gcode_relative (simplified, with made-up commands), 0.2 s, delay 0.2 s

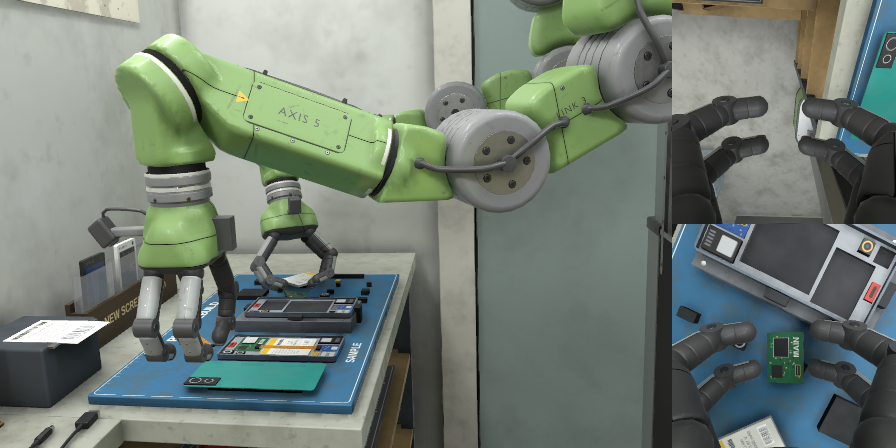R 469 -114 39, -19 37 -91, 89 46 0, 39, tips 18 -28 131, 18 28 131, -18 28 131, -18 -28 131. L 457 334 109, 0 0 -100, 2 -100 0, 25, tips 18 21 130, 18 -20 131, -18 -20 130, -18 21 131. Base. Camera 195 910 349, 19 -96 -19, -98 -19 -5

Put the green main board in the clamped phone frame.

T1 G91 G1 X-0.4 Y0.3 Z-0.1 A0.0 B-1.2 C-0.1 S39.2
T2 G91 G1 X0.0 Y0.0 Z0.0 A0.0 B0.0 C0.0 S24.5
